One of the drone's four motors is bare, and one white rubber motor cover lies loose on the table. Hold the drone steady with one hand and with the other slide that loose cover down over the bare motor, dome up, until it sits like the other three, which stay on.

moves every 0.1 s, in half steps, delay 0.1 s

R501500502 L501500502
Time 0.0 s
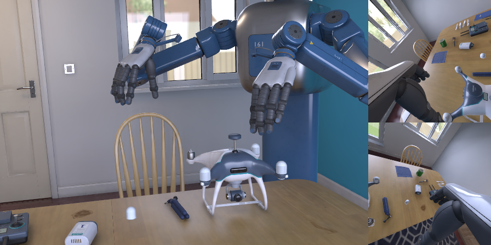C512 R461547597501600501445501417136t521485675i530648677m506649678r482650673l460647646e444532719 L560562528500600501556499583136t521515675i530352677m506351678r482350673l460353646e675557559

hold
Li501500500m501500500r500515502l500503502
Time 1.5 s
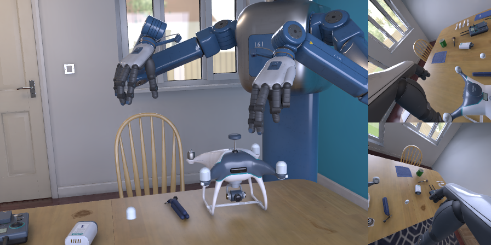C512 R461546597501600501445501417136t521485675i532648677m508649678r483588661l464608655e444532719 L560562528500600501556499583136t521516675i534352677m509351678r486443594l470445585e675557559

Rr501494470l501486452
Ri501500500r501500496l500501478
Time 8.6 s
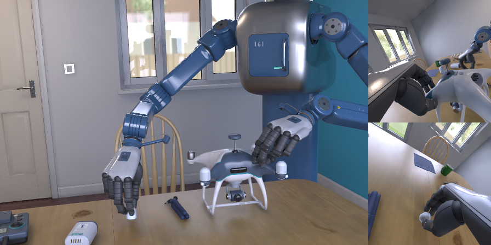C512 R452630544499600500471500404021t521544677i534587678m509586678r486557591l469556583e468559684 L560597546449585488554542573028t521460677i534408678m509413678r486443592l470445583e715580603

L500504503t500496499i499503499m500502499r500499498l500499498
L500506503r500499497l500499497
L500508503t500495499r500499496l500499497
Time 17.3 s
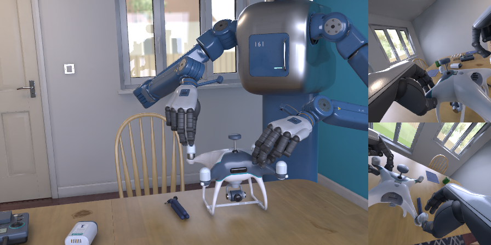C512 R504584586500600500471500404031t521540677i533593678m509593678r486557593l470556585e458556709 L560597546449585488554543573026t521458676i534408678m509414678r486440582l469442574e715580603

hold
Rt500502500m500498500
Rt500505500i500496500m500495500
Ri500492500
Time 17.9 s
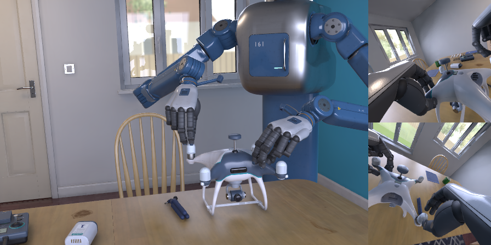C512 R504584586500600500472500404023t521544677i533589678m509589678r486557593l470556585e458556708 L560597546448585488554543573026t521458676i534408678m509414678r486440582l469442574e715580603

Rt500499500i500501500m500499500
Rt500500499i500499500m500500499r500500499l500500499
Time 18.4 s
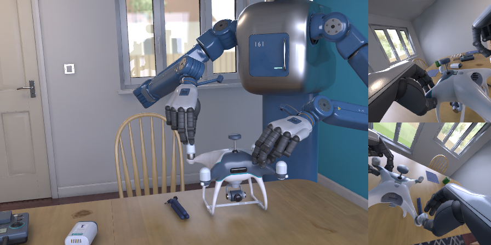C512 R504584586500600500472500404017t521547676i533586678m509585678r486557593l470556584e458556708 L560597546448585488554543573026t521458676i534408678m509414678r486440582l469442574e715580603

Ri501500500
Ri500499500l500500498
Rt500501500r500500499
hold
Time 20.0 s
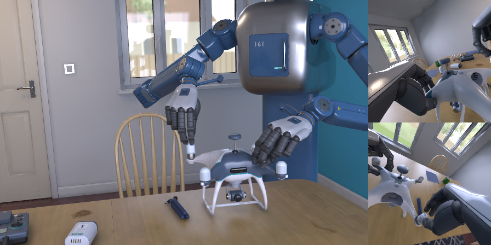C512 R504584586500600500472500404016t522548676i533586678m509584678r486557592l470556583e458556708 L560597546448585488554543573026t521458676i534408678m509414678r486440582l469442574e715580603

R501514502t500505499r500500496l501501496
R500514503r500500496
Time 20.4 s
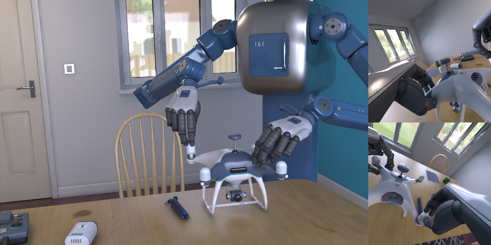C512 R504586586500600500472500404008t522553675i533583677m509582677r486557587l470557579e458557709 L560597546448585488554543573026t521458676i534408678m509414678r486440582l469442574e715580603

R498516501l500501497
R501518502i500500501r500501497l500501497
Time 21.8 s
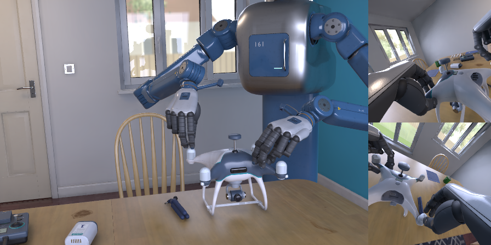C512 R504587586500600500471500404009t521552676i533583678m509581678r486558589l470557580e458557709 L560597546448585488554543573026t521458676i534408678m509414678r486440582l469442574e715580603

R501462502r500500503l500500502
R501472502l500500501
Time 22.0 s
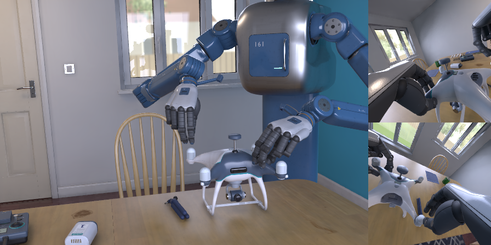C512 R503583586500600500471500404012t521550676i533583678m509583677r486557593l470555584e457555708 L560597546448585488554543573026t521458676i534408678m509414678r486440582l469442574e715580603

R501486502
hold
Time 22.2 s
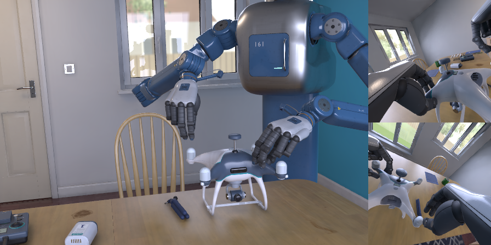C512 R504579586500600500471500404014t521549676i533584678m509584678r486557593l469556584e457554706 L560597546448585488554543573026t521458676i534408678m509414678r486440582l469442574e715580603

Rl501500500
hold
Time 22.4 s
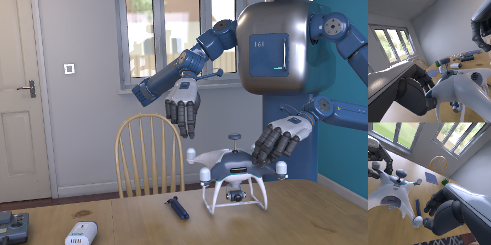C512 R504579586500600500472500404013t521549676i533584678m509584678r486557593l470555585e456554706 L560597546448585488554543573026t521458676i534408678m509414678r486440582l469442574e715580603

hold
R501512502
R500524503
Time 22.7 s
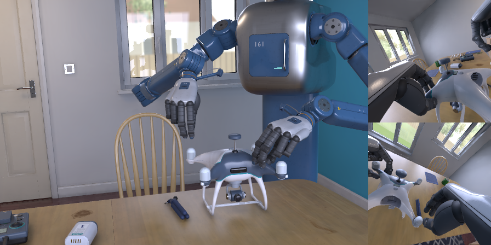C512 R504579586500600500472500404013t521549676i533584678m509584678r486557593l470555584e456554706 L560597546448585488554543573026t521458676i534408678m509414678r486440582l469442574e715580603

R500536503
R500538503
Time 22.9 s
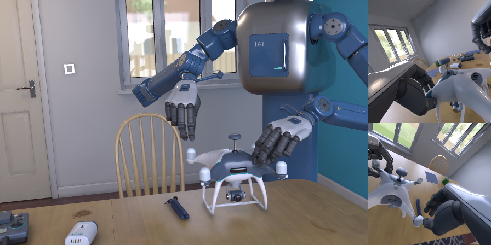C512 R503581586500600500471500404013t521549676i533584678m509584678r486557593l470555584e457555707 L560597546448585488554543573026t521458676i534408678m509414678r486440582l469442574e715580603

R501538502
R500534500
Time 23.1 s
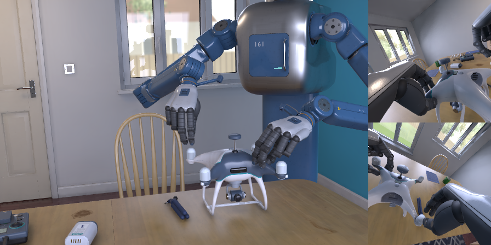C512 R504585586500600500472500404013t521549676i533584678m509584678r486557593l470555584e458556708 L560597546449585488554543573026t521458676i534408678m509414678r486440582l469442574e715580603

R498528501
R500522503e500498503
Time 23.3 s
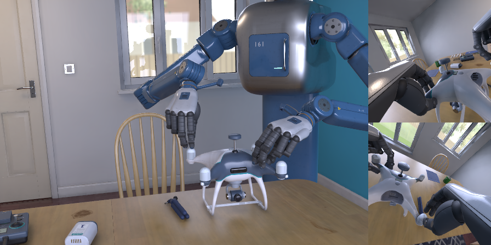C512 R504589586500600500472500404014t521549676i533584678m509584678r486557593l470555584e458557709 L560597546449585488554543573026t521458676i534408678m509414678r486440582l469442574e715580603

R500516503
R501514502t500500501
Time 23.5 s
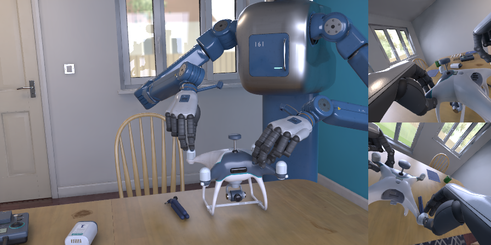C512 R503590586500600500471500404013t521549676i533584678m509584678r486557593l470555584e458558710 L560597546449585488554543573026t521458676i534408678m509414678r486440582l469442574e715580603

R501514502
R501512502
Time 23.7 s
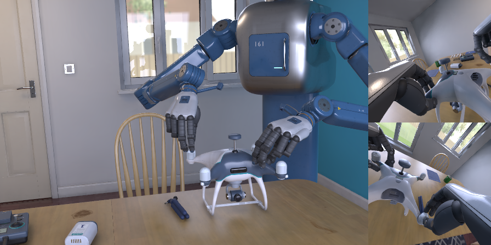C512 R503591586500600500471500404013t521549676i533583678m509584678r486557593l470555584e458558710 L560597546448585488554543573026t521458676i534408678m509414678r486440582l469442574e715580603

hold
Ri501500500 Lt498495499
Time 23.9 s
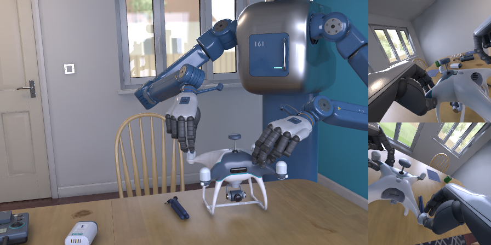C512 R503592586500600500471500404013t521550677i533583678m509584678r486557593l470555584e459558710 L560597546448585488554543573026t521458676i534408678m509414678r486440582l469442574e715580603

R501498502
R501490502
R501476502
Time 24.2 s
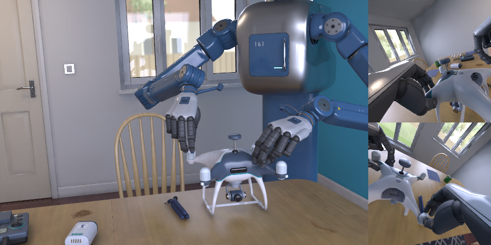C512 R503592586500600500471500404013t521549677i534583678m509584678r486557593l470555584e459558710 L560597546448585488554543573026t521458676i534408678m509414678r486440582l469442574e715580603

R501466502t501500500
R501458502
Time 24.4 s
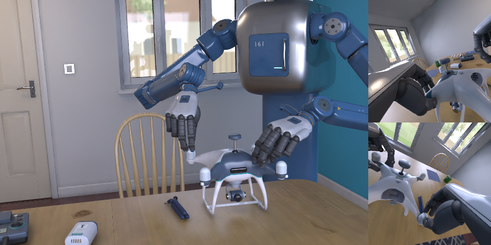C512 R504590586500600500471500404014t521549677i534583678m509584678r486557593l470555584e458557710 L560597546448585488554543573026t521458676i534408678m509414678r486440582l469442574e715580603

R500458503
R500462503
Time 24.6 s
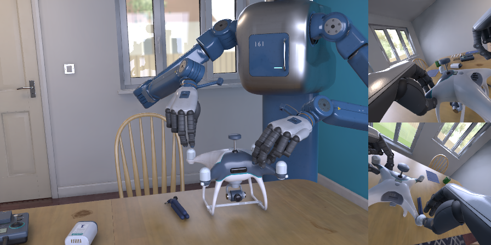C512 R504586586500600500471500404014t521549677i534583678m509584678r486557593l470555584e458556709 L560597546448585488554543573026t521458676i534408678m509414678r486440582l469442574e715580603

R498468501
R501484502
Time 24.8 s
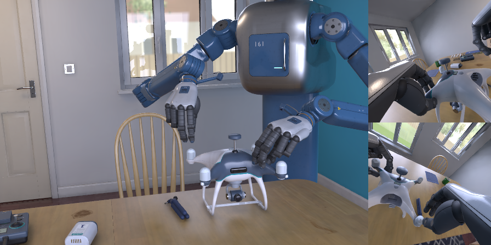C512 R503581586500600500471500404014t522549677i534583678m509584678r486557593l470555584e457555707 L560597546448585488554543573026t521458676i534408678m509414678r486440582l469442574e715580603

R501494502
hold
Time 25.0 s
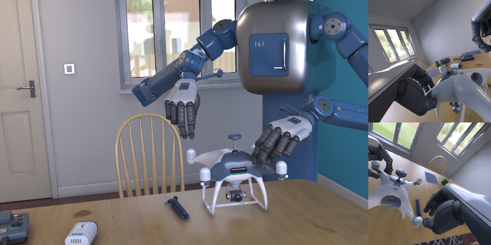C512 R503579586500600500472500404014t522549677i534583678m509584678r486557593l470555584e457554706 L560597546448585488554543573026t521458676i534408678m509414678r486440582l469442574e715580603

hold
R490494507t500497499i499504500m500503500 L500506500t499497500i500502500m500502500
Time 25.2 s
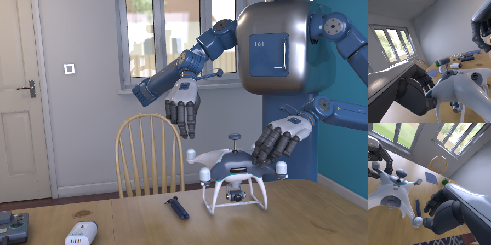C512 R504579586500600500472500404014t522549677i534583678m509584678r486557593l470555584e457554706 L560597546448585488554543573026t521458676i534408678m509414678r486440582l469442574e715580603

R481486514t500493499i499507500m500507500 L500504500t500499500i500501500m500501500
R474478522t500490500i500510500m500509500 Lt500501500i500499500m500499500
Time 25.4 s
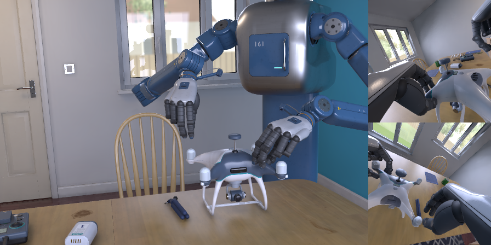C512 R502578586500600500472500404017t522548676i534585678m509586677r486557593l470555584e456554707 L560597546448585488554543573027t521459677i534408678m509414678r486440582l469442574e715580603

R472476523t500489500i500511500m500511500 L500504503
R469474525t500489500i500511500m500511500 Lt500501500i500498500m500498500
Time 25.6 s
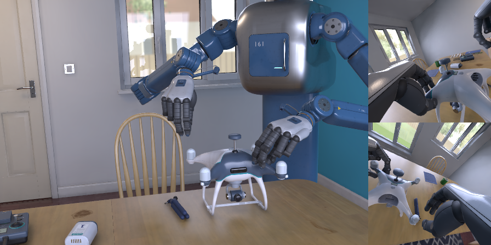C512 R500576589500600500471500404030t522541676i534592678m509592677r486557593l470555584e455552709 L560597546449585488554542573028t521460677i534407678m509413678r486440582l469442574e715580603

R469472525t500489500i500511500m500511500 Lt500501500m500498500
R469472525t500490500i500510500m500510500e479468523 Lt500505500i500495500m500494500r500500501l500500501
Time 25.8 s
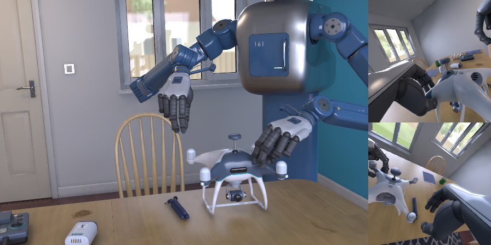C512 R497573591500600500472500404044t521534676i533599678m509599677r486557593l470555584e453550712 L560598546449585488554542573030t521460677i534406678m509412678r486440582l469442574e715580603

R471474524 L501500502t500510500i500492500m500488500r500500504l500500504
R471476524 L507490502t501511500i500490500m500486500r500500505l500501505
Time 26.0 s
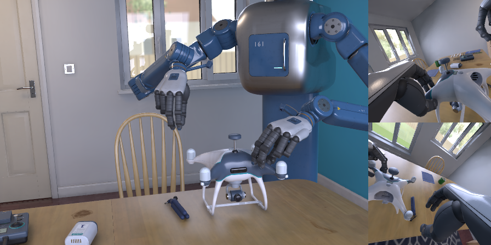C512 R494570593500600500472500404057t521528676i534606678m509606677r486557593l470555584e451547715 L560598546449585488554542573036t521463677i534403678m509408678r486440582l469442575e715580603

R477480519 L512476503t501511500i500489500m500487500r500500505l500500504
R485488513 L521462505t501510500i500489500m500488500r500501503e518474474
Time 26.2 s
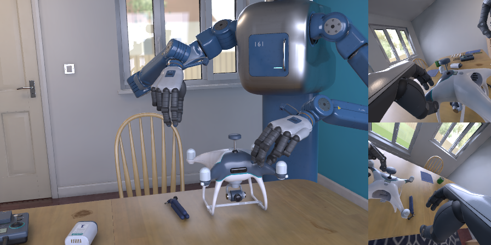C512 R491568595500600500471500404060t521526676i534607678m509607678r486557593l470555584e450545718 L561596546449585488554542573052t521471677i534396678m509398678r486440586l469443579e715580603

L526450508t500510500i500489500m500489500r500500503l501500502
L530436507i500494500r500500503l501500502
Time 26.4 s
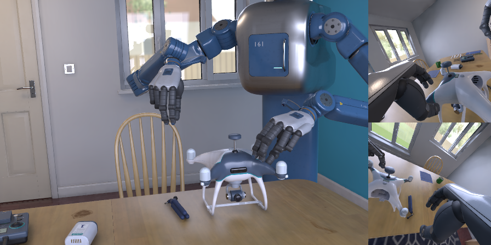C512 R489566596500600500472500404060t521526676i533607678m509608678r486557593l470555584e449543719 L563592546449585488554543573065t522477677i534389678m509391678r486441588l468442580e717578602

L532426509t500503500i500498500m500496500r500500503l501500502
L530416507l500500502
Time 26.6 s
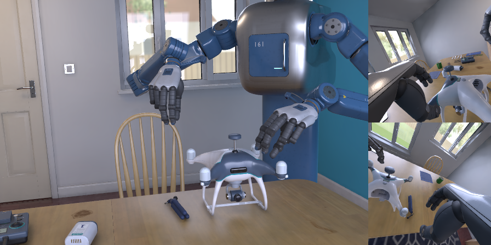C512 R489566596500600500472500404060t521526676i534607678m509608678r486557593l470555584e449543720 L566585547449585488554543573074t521481677i534385678m509386678r486441590l469443581e720574600

L529416509r500501502l500501502
L523422508
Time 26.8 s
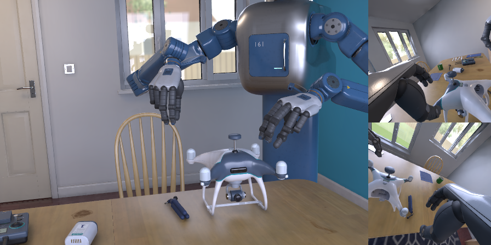C512 R489566596500600500471500404060t521526676i534607678m509608678r486557593l470555584e449543719 L569577547449585488554543573075t521482677i534385678m509385678r486441591l469443582e723570597

L519434509r500501501l501501501
L515446507r500501501l501501501e508462464
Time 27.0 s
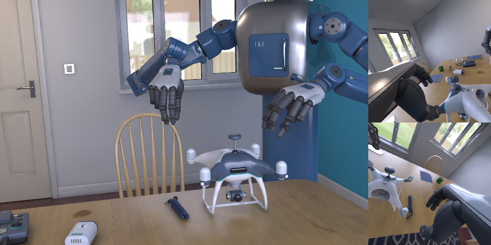C512 R489566596500600500471500404060t521526676i534607678m509608678r486557593l470555584e449543719 L571569548449585488554543573075t521482677i534385678m509385678r486442593l469443583e725566594

L512460503r500501501e506468471
L508478501
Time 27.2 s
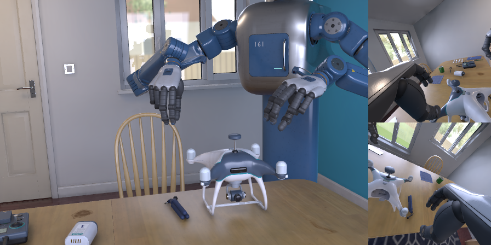C512 R489567596500600500471500404060t521526676i533607678m509608678r486557593l470555584e449543719 L573564548449585488554542573075t521482677i534385678m509385678r486442593l470444584e726563591

hold
hold
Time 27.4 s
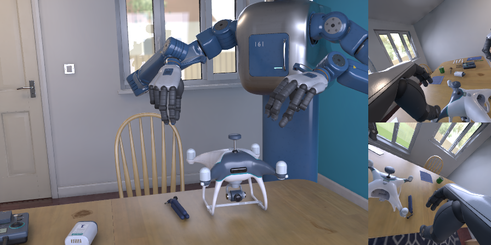C512 R489566596500600500472500404060t521526676i534607678m509608678r486557593l470555584e449543719 L573562548449585488554542573075t521482677i534385678m509385678r486443594l470444584e727561590

hold
hold
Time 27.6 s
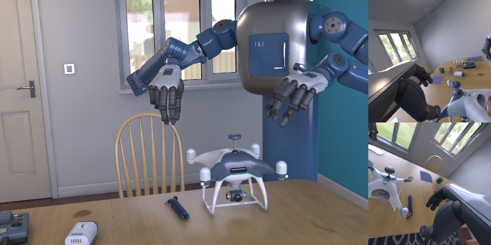C512 R489567596500600500471500404060t521526676i534607678m509608678r486557593l470555584e449543719 L573562548449585488554542573075t521482677i534385678m509385678r486443594l470444584e727561590

hold
hold
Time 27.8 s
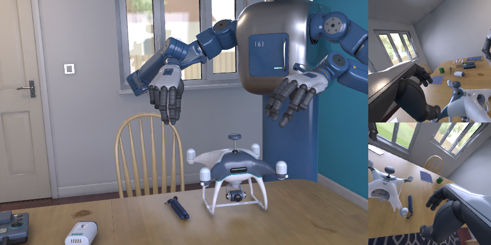C512 R489567596500600500472500404060t521526676i534607678m509608678r486557593l470555584e449543719 L573562548449585488554542573075t521482677i534385678m509385678r486443594l470444584e727561590

hold
hold
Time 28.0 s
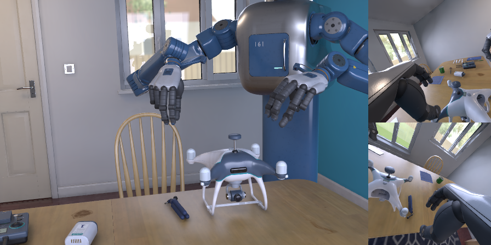C512 R489567596500600500472500404060t521526676i534607678m509608678r486557593l470555584e449543719 L573562548449585488554542573075t521482677i534385678m509385678r486443594l470444584e727561590

hold
hold
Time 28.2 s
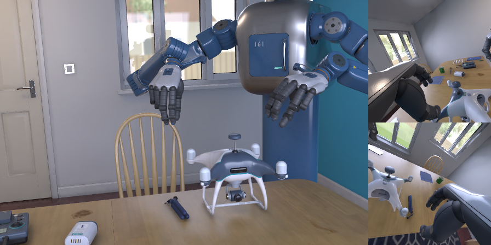C512 R489567596500600500472500404060t521526676i534607678m509608678r486557593l470555584e449543719 L573562548449585488554542573075t521482677i534385678m509385678r486443594l470444584e727561590

done
